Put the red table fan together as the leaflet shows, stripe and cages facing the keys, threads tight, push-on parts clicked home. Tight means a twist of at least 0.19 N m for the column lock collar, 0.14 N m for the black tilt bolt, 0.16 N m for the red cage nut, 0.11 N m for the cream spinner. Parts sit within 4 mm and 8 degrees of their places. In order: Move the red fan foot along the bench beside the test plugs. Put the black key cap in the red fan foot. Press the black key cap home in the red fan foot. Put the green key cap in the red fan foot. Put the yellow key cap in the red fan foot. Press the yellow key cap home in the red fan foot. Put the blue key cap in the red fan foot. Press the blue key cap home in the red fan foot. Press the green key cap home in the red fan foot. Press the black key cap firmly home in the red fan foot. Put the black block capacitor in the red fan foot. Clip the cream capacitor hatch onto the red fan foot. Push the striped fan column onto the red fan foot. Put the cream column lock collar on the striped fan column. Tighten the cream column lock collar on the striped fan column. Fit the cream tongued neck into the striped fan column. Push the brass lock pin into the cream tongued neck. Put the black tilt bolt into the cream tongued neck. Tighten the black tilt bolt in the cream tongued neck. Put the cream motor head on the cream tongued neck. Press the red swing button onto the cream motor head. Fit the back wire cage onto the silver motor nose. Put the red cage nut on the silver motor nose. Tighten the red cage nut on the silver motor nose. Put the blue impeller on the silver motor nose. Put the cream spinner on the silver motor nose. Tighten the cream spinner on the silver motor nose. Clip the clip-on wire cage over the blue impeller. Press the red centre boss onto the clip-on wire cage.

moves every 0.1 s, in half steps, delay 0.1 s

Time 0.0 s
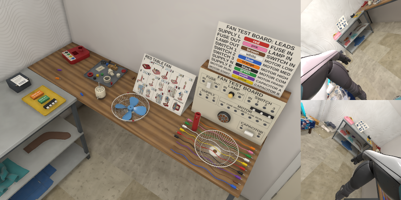C545 R560754238500600500424500565096t515488623i521606624m504606625e637683186 L495757156500600500576500435096t515512623i521394624m504394625e493718069

hold
R484482496 L485490486
R461456492 L463472463
R439430487500494500500 L440456445499498499500
R422414485500484500500 L424448435497498494500
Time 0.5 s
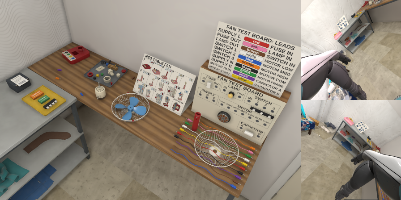C545 R553746236500600500423500564096t515488623i521606624m504606625e635684189 L488751149500600500576499436096t515512623i521394624m504394625e489717063

R416408482499478499500 L415444433494496492500e440482447
R416406482499472499500 L412442433491494489500e437478456
R416406482499468499500 L412442433489492485500e439474463
R416406482497466497500 L411444432488490484500
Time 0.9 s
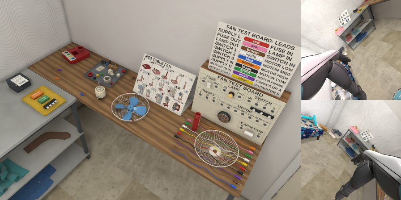C545 R535726232501600500412501547096t515488623i521606624m504606625e626678205 L470739134509599495578490439096t515512623i521394624m504394625e476713052

R417406484496464499500 L411444432487490485500
R417406484497462500500e412508552 L412442430487490485500
R414406484497462500500 L415442430488492486500
R413404482497462500500 L418442430487492488500e430442460
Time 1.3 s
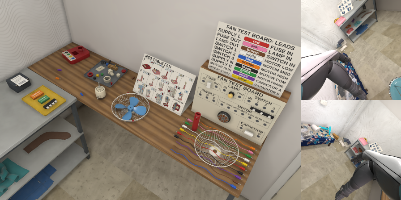C545 R517706228503600499402504521096t515488623i521606624m504606625e607678217 L451726118521597487580476446096t515512623i521394624m504394625e465706046

R413404482499464499500 L418442427487492491500e413408441
R413404482500466500500 L419440426488492492500e415384424
R416404482500468500500 L422440423490494496500e433372419
R417404484500472500500 L427440420491494498500e463384425
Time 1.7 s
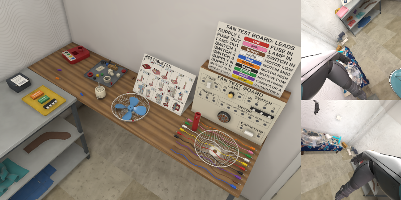C545 R498685225505600499400505495096t515488623i521606624m504606625e580675224 L434713102526594480582467452096t515512623i521394624m504394625e448683031

R430418485499480501500 L430438419492494500500e487402431
R449438488499490501500 L433438419494496503500e503410435
R467464494 L439442419495496506500e512412440
R483480498 L446444423496496507500e520424445
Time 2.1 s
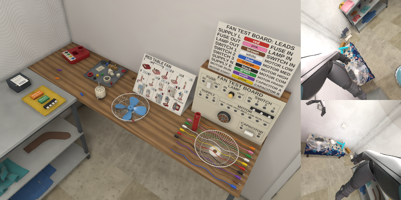C545 R486672222505600498401505486096t515488623i521606624m504606625e563666225 L419700084526594477584466457096t515512623i521394624m504394625e447662016

R493490499 L447444427496498510500e524472465
L443442423496500510500e523522483
L438438416498498511500e521530489
L437438412498498509500e514516491
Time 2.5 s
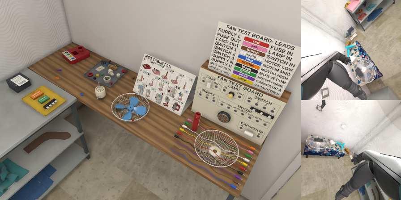C545 R485670222505600498401505486096t515488623i521606624m504606625e562666225 L407687068519595476587472458096t515512623i521394624m504394625e452662011

L440442418497500506500
L450452433
R499500501 L463466452
L478482477
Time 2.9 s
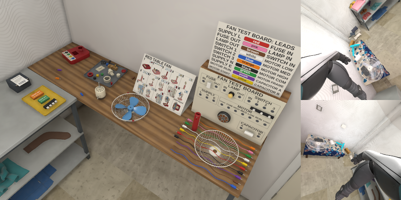C545 R485670222505600499401504486096t515488623i521606624m504606625e562666225 L396677053517595475587474458096t515512623i521394624m504394625e452660010

hold
hold
hold
hold
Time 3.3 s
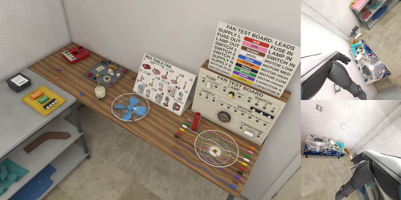C545 R485670222505600499401504486096t515488623i521606624m504606625e562666225 L395676052517595475587474459096t515512623i521394624m504394625e452660010

B504500497
B509501493
B515501490
B520501486
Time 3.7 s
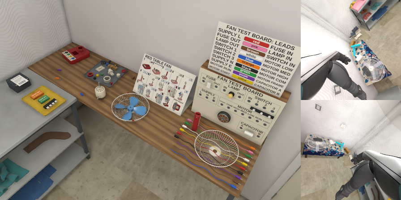C545 R485670225504600499401504488096t515488623i521606624m504606625e561666227 L392676057516595474586474457096t515512623i521394624m504394625e447660014

B526501482
B531502478
B535502475
B540502471
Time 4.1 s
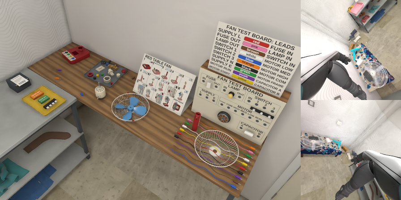C545 R482670237504600498400504494096t515488623i521606624m504606625e558666234 L378676076514595473583474451096t515512623i521394624m504394625e431660029

B545502468
B549502465
B552502462
B556502460
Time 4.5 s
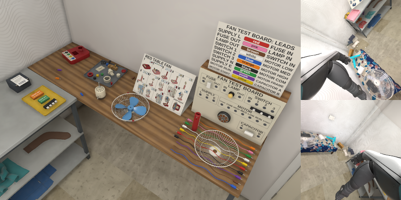C545 R480670257504600498400504505096t515488623i521606624m504606625e555666246 L359677108511595472578474443096t515512623i521394624m504394625e406660056

B560502458
B563502455
B565502453
B567502452
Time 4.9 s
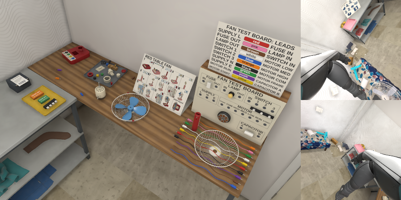C545 R480670283504600497402504519096t515488623i521606624m504606625e553666261 L339677152507595470569474432096t515512623i521394624m504394625e379660094

B568502451
B570502450
B571502449
B572502449
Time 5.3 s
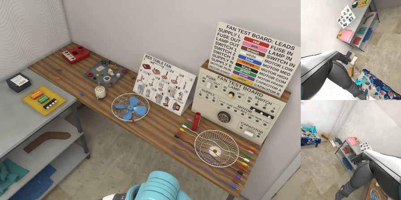C545 R485670312503600497406504534096t515488623i521606624m504606625e554666279 L325677205503595470557474422096t515512623i521394624m504394625e356659141

L501500501 B572502449
B571502449
B570502449
B569502450
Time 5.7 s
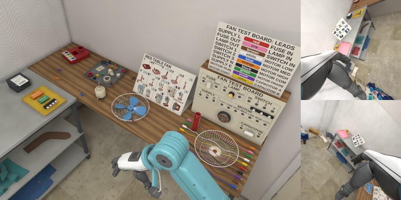C545 R494670340503600496413504549096t515488623i521606624m504606625e557666296 L319677260498595470544474414096t515512623i521394624m504394625e340660192

R501500499 B568502452
B566502454
B563502455
B560502457
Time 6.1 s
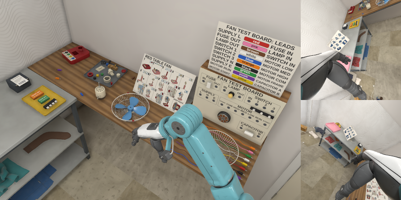C545 R506670365502600496421504561096t515488623i521606624m504606625e562666312 L322677311493595470531473409096t515512623i521394624m504394625e332660241

B557502459
B553502462
B549502464
B545502467
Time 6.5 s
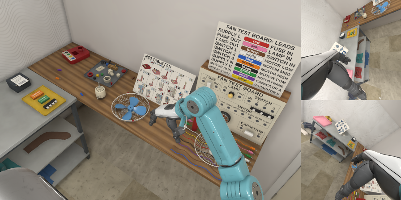C545 R520671383502600495429504570096t515488623i521606624m504606625e568666324 L330677352490595471520474406096t515512623i521394624m504394625e331660281

B541502471
B537502474
B532502477
B526501481
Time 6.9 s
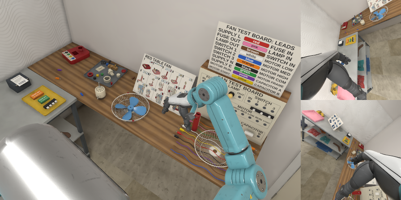C545 R530671395501600495435504576096t515488623i521606624m504606625e573666332 L338677380487595472512474404096t515512623i521394624m504394625e333660309

B521501485
B516501489
B510501493
B505501497
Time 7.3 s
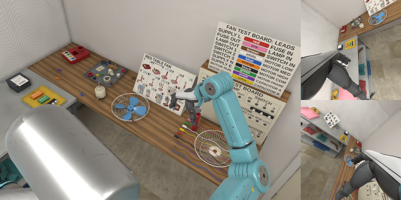C545 R535671400501600495438504578096t515488623i521606624m504606625e576666335 L343677392486595473508474404096t515512623i521394624m504394625e335660322

B502502498
B503505496
B506509492
B510514488
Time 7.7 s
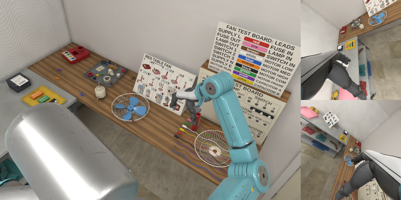C545 R535670400501600495439504579096t515488623i521606624m504606625e575666336 L343676395486595473507474404096t515512623i521394624m504394625e334660325

B513519484
B515524481
B518528478
B521531474
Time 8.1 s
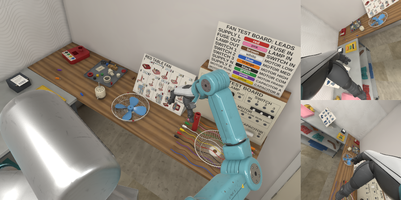C545 R532670405501600495444504583096t515488623i521606624m504606625e568666338 L340676411484595474501474403096t515512623i521394624m504394625e327660341

B524535471
B526538468
B529542465
B531545463
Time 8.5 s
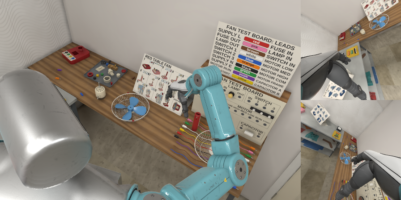C545 R529670412500600495452504588096t515488623i521606624m504606625e558666342 L338676437482595476492474404096t515512623i521394624m504394625e319660370

B532547461
B534550458
B536552456
B538554455
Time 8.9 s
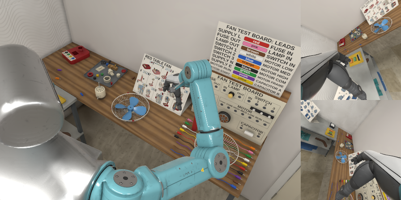C545 R525670423500600495464504593096t515488623i521606624m504606625e546666349 L340676472479595478479474406096t515512623i521394624m504394625e312660408

B539556453
B540557452
B541557451
B541558451
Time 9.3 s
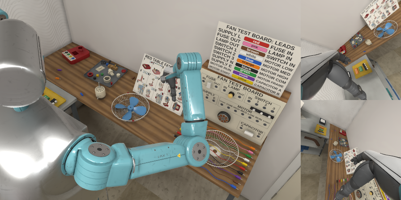C545 R523670435499600495478504598096t515488623i521606624m504606625e533666359 L347677512476595481466474410096t515512623i521394624m504394625e310660452

B541559451
B541559451
B541558451
B540557452
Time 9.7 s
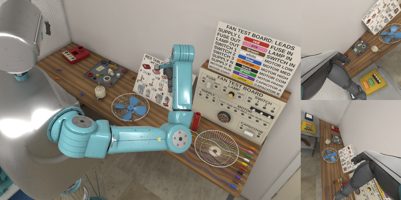C545 R523670449498600496494504600096t515488623i521606624m504606625e521666372 L361677551473595485452474416096t515512623i521394624m504394625e315660498

B539556453
B539555454
B537554455
B535552457
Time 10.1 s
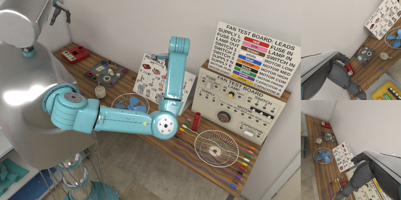C545 R525670461498600496508504600096t515488623i521606624m504606625e511666385 L380677586471595489440474424096t515512623i521394624m504394625e326660540

B534549459
B532546461
B530543463
B528540466
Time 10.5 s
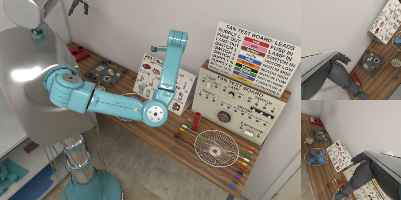C545 R528670471497600496520504598096t515488623i521606624m504606625e505666397 L399677613470595493432474432096t515512623i521394624m504394625e341660573

B525537469
B522534473
B520530476
B517525479
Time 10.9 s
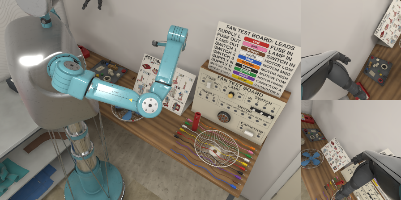C545 R531670478497600496529504596096t515488623i521606624m504606625e502666407 L415677631470595496426474438096t515512623i521394624m504394625e353660597

B514521482
B511517486
B508513490
B505508493
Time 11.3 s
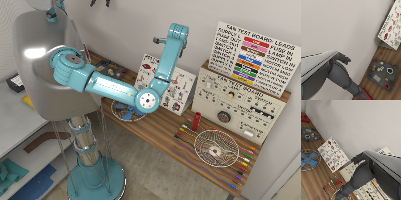C545 R533670481496600496533505594096t515488623i521606624m504606625e500666412 L424677639470595497423474442096t515512623i521394624m504394625e361660608

B502504497
hold
hold
hold
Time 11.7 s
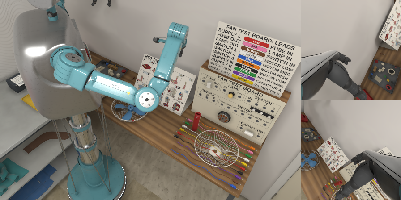C545 R533670481497600497534504594096t515488623i521606624m504606625e500666412 L425676640470595497423474442096t515512623i521394624m504394625e361660609

hold
hold
hold
hold
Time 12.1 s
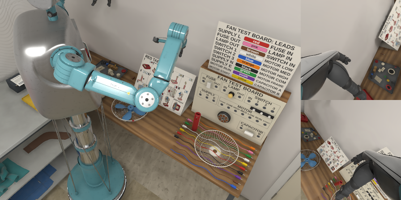C545 R533670481497600496534504594096t515488623i521606624m504606625e500666412 L425677640470595497423474442096t515512623i521394624m504394625e361660609

hold
R500502500 L500502500
R500508500e500508500 L500508500e503512500
R500516500e500516500 L500516500e506524500
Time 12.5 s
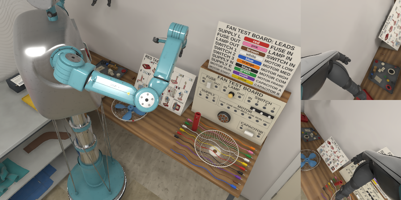C545 R533671481497600497534504594096t515488623i521606624m504606625e500666412 L425677640470595497423474442096t515512623i521394624m504394625e362661609

R500524500e500524500 L500524500e506530500
R500528500e501530501 L500528500e504534501
R500536500e503536500 L500534500e504540501
R500542500e503542500 L500542500e506548500
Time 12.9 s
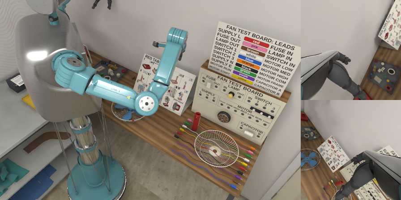C545 R533678481496600496534505594096t515488623i521606624m504606625e500673412 L425684640470595497423474442096t515512623i521394624m504394625e363669609

R500546500e500546500 L500548500e506552500
R500552500e499548499 L500552500e504556498
R500552500e500548497 L500552500e504556498
R500550500e501546499 L500548500e504552498
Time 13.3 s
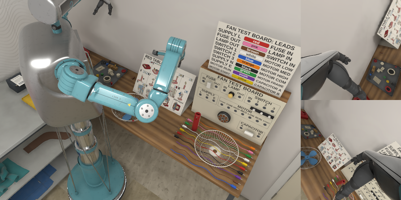C545 R533688481497600496534505594096t515488623i521606624m504606625e500683412 L425695640470595497423474442096t515512623i521394624m504394625e363681609

R501544501e503544500 L500544500e504548501
R501544501e503544500 L500544500e506548500
R500544500e503544500 L500544500e506548500
R500544500e503546500 L501544501e506548500
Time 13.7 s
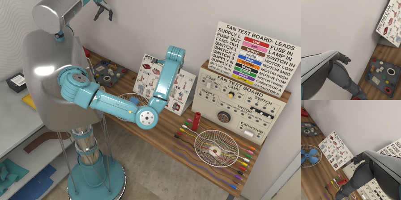C545 R533698481497600496534505594096t515488623i521606624m504606625e500693411 L425704640470595497423474442096t515512623i521394624m504394625e364691609

R500544500e503546500 L500544500e506548500
R500542500e503544500 L500542500e504546501
R500542500e503544500 L500542500e504546501
R500542500e504542501 L500542500e506546500
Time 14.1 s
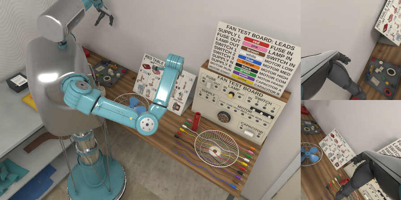C545 R533708481497600497534504594096t515488623i521606624m504606625e501703411 L425714640470595497423474442096t515512623i521394624m504394625e365702609

R500540500e503542500 L500540500e506546500
R500540500e503540500 L500538500e506544500
R500540500e503540500 L500540500e504542501
R500540500e506540500 L500540500e504542501
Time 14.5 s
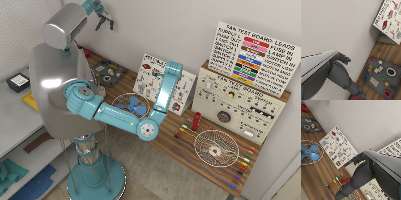C545 R533717481497600497534504594096t515488623i521606624m504606625e502712411 L425722640470595497423474442096t515512623i521394624m504394625e366712609

R500544500e506544500 L500544500e507548501
R500544500e506544500 L500542500e507548501
R501544499e506544500 L500544500e507548501
R501540499e507544501 L501542499e507548501
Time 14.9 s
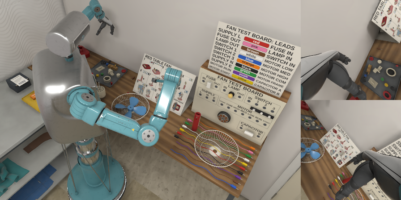C545 R533726481497600496534505594096t515488623i521606624m504606625e503721411 L425732640470595497423474442096t515512623i521394624m504394625e367722609

R500542500e507544501 L501544499e507550501
R501544501e506546500 L501544501e507550501
R501546501e506546500 L500546503e508550500
R500544500e506544500 L500544500e507548501
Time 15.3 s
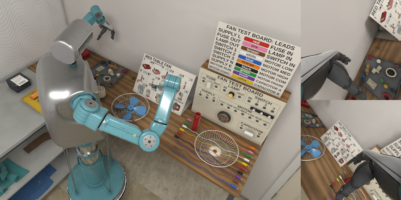C545 R533735481497600496534504594096t515488623i521606624m504606625e504732411 L425741640470595497423474442096t515512623i521394624m504394625e369733609

R500542500e507544498 L500542500e506546500
R500542500e508544500 L500542500e504544501
R500544500e508546500 L500544500e504544501
R500544500e508546500 L500544500499500501500e501544501
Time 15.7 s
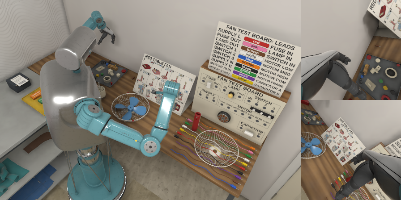C545 R533745481497600496534504594096t515488623i521606624m504606625e506741411 L425751640470595497423474442096t515512623i521394624m504394625e370743609

R500542500e508544500 L500542500e501542501
R500542500e508544500 L500542500e500542500
R500542500e508544500 L500542500e500542500
R500542500e510542498 L500542500e500542500
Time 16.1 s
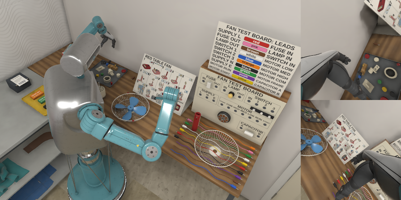C545 R533754481497600497534504594096t515488623i521606624m504606625e507751410 L425760640469595497423473442096t515512623i521394624m504394625e370753609

R500540500e510542498 L499540499e500542500
R499536499e511540500 L499536499e500540500
R499530499e513538501 L500532500e503536503
R500524500e511530502 L500524500e503528503
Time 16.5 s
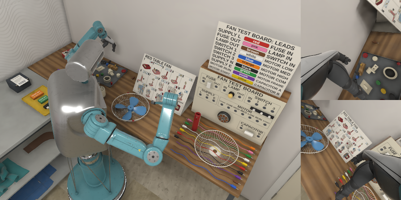C545 R533762481497600497534504594096t515488623i521606624m504606625e510760410 L425768640469595497423473442096t515512623i521394624m504394625e370761609

R500516500e507518501 L500516500e500520500
R497508500e504508498 L500508500501500499500e499510499
L499504499
hold
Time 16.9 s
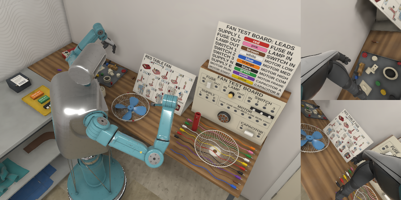C545 R533764481497600497534504594096t515488623i521606624m504606625e511762410 L425770640470595497423474442096t515512623i521394624m504394625e370764610

hold
hold
L473504521501504496500t500497501i500503501m500504500e481508488
L442506542504508490500t500496501i500505501m500505500e464516475
L414504552508512483500t500496501e445522460
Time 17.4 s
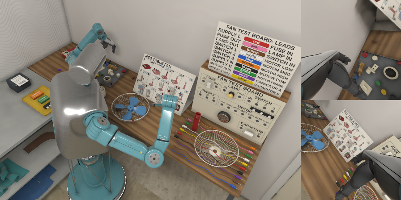C545 R533764481496600497534504594096t515488623i521606624m504606625e511762410 L421770643472596499421476444096t515511624i521396625m504396625e366766607

R500500500 L400500555513516477500t500493502i500504501m500503500e433518449
L396500557517516478500t500499500i500499500m500501500e434510448
L396502560521512486500i500499500e454510458
L404510566523506499500e476508476
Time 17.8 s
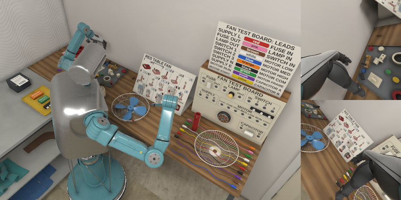C545 R533764481497600497534504594096t515488623i521606624m504606625e510762410 L401771655488599510413495451091t515506625i521399626m504399625e354769597

L414518573524502509500
L425524578525500520500
L433530582524496530500
L443538586523492540500
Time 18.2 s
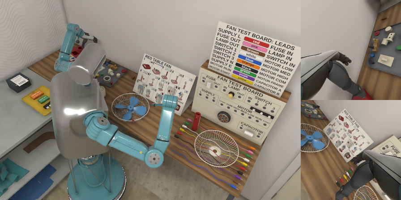C545 R533764481497600497534504594096t515488623i521606624m504606625e511762410 L382774672481594527412496452093t515507624i521399626m504399625e352768596

L451542586522492544500
L462542577519492544500
L473538565516492539500
L480536555513494533500
